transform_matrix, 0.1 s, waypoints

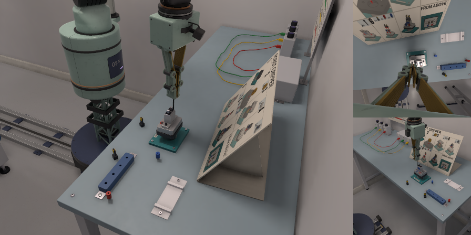R 632 -380 176, -1 1 -100, -25 -97 0, 3. Camera 928 -1038 629, -31 73 -61, 91 41 2
matrix: 0.969 -0.248 -0.013 0.632 -0.248 -0.969 0.006 -0.380 -0.014 -0.003 -1.000 0.176; gripper: 0.003

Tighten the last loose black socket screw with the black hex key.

matrix: 0.971 0.239 -0.011 0.632 0.239 -0.971 -0.001 -0.380 -0.011 -0.002 -1.000 0.182; gripper: 0.000
